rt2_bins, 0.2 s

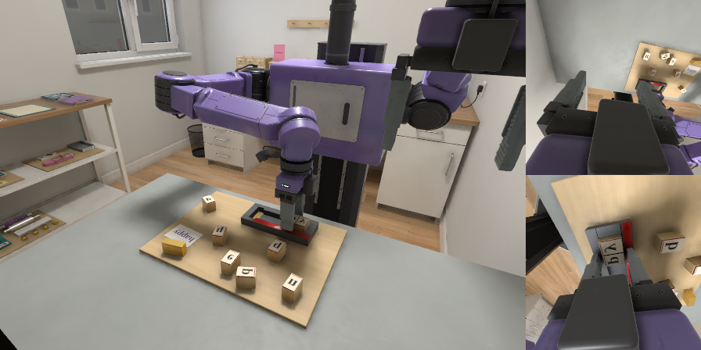R 376 24 44, 0 0 -100, 100 0 0, 48. L 554 252 328, 0 0 -100, 0 -100 0, 94. Camera 889 216 436, -79 -41 -46, -47 88 1

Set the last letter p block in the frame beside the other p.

0 130 127 141 128 128 125 125 128 128 128 128 128 128 0
